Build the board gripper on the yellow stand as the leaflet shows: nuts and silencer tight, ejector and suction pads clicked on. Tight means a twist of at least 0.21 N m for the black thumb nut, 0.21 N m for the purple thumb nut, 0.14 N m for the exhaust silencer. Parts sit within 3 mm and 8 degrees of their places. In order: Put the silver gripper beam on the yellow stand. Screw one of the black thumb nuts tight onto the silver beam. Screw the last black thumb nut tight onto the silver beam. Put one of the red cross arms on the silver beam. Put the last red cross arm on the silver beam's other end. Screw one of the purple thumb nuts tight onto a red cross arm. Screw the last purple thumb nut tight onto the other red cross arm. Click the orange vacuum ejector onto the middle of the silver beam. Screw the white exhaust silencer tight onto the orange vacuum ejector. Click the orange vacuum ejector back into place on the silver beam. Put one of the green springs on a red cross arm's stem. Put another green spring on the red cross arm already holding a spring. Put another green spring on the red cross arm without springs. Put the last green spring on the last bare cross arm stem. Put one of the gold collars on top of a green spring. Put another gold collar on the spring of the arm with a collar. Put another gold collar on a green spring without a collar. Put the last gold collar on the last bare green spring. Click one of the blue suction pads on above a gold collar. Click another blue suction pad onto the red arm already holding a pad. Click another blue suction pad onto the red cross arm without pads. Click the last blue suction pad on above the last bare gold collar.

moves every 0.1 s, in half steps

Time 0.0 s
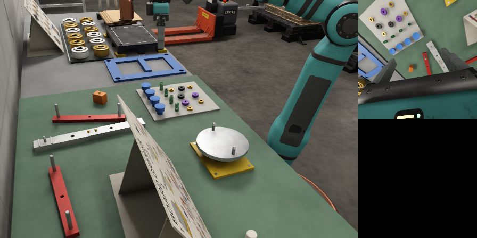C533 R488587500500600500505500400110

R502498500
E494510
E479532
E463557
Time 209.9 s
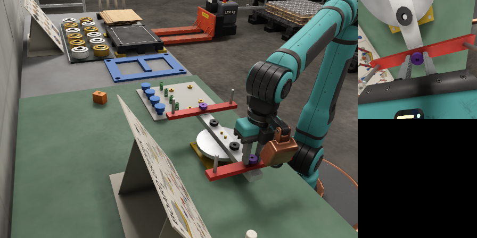C533 R553636407500600500595500532028

R500498502500648500500
R500498502500648500500
R500498502500648500500
R501498502500648500500
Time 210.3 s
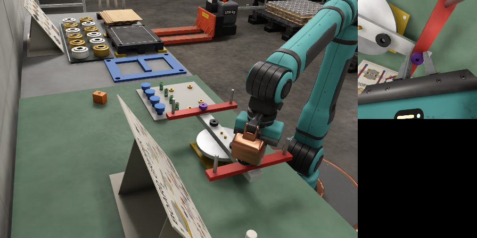C533 R553636407500600500582500443028

R501498502500648500500
R501498501500648500500
R499498502500646500500
R499498502500646500500
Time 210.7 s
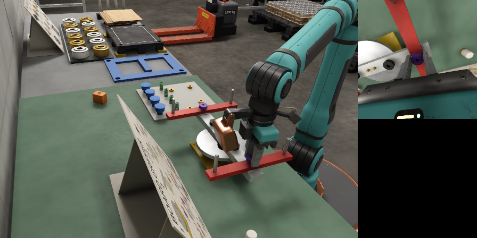C533 R553636407500600500514500401028

R500498502500648500500
R500498502500648500500
R501498502500648500500
R501498502500648500500
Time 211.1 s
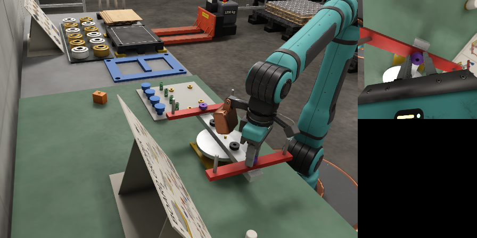C533 R553636407500600500437500422028

R500498503500648500500
R500498503500648500500
R501498503500648500500
R499498502500648500500
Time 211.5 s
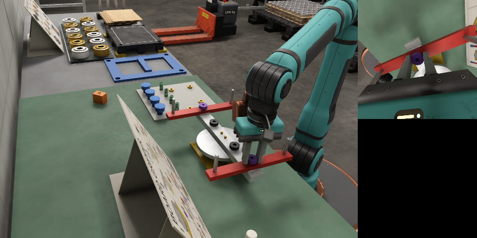C533 R553636407500600500400500493028

R500498502500622500500
R500498502500578500500
R501498502500538500500
hold
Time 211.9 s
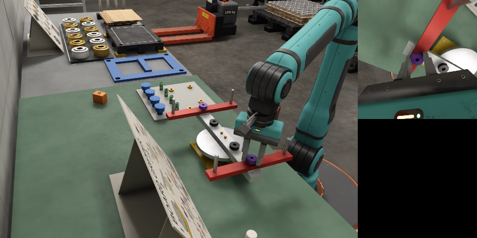C533 R553636407500600500411500545028

hold
hold
hold
R501498502500500500510
hold
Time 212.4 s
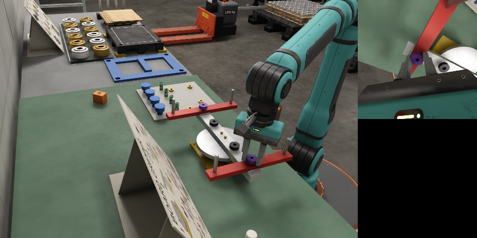C533 R553636407500600500412500547028

hold
hold
R501498502500492500500
R501498502500454500500
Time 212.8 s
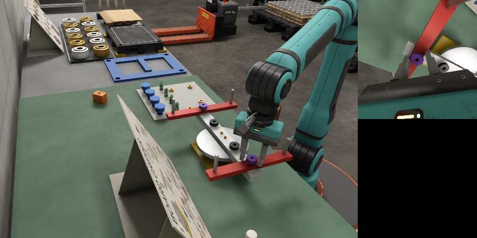C533 R553636407500600500410500545038

R501498502500410500500
R501498502500376500500
R502498501500360500500
R502498502500354502500
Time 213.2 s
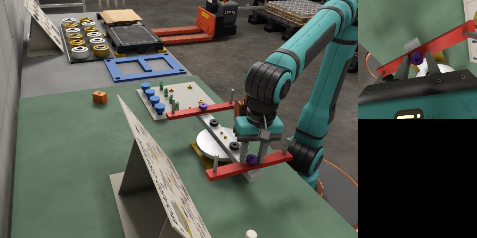C533 R553636407501600500400501491038

R502498502500352502500
R501496503499352502500
R502496501500354500500
R502498501500354500500
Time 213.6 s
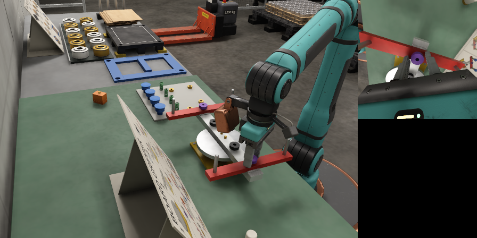C533 R553636407500600500447500415038

R501498502500352500500
R501498502500352500500
R500498502500352500500
R502498502498352500500
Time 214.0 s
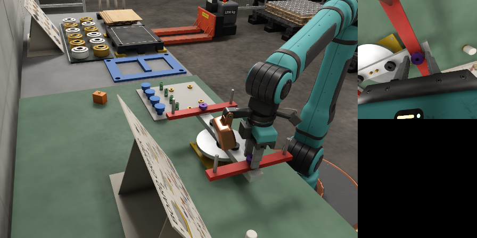C533 R553636407500600501527501404038

R502498502498352500500
R501498503498354499500
R502498501500354500500
R501498501500354500500
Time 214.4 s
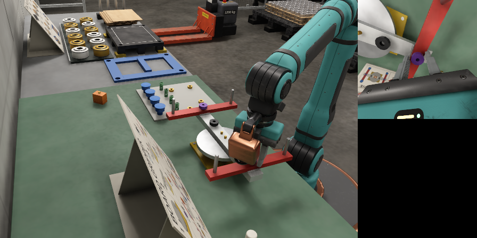C533 R553636407500600500589500454038

R501496502500352500500
R501496502500352500500
R500498502500352500500
R502498502500352500500
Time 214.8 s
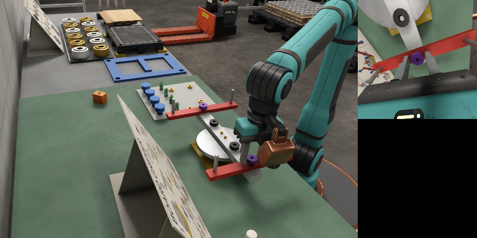C533 R553636407500600500594500534038

R502498500500352500500
R502498501500352500500
R502498501500352500500
R501498502500354500500
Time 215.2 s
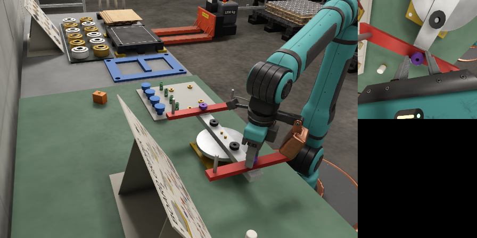C533 R553636407499600500539500592038

R501498502500354500500
R501498502502352499500
R500498502502360500500
R500498500500398500500
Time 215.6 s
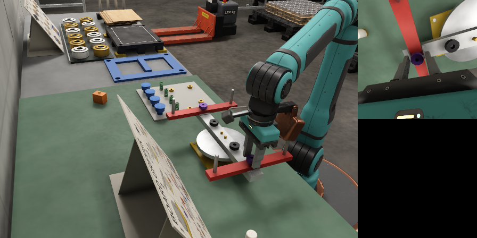C533 R553636408500600500461500592038

R502498501500442500500
hold
R502498501500494500482
hold
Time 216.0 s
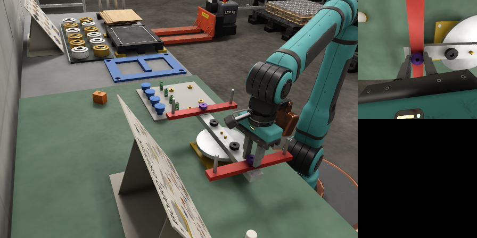C533 R553636407500600500447500585028

R501498503500500500500
hold
R501498503500508500500
R501498503500546500500
R501498503500590500500
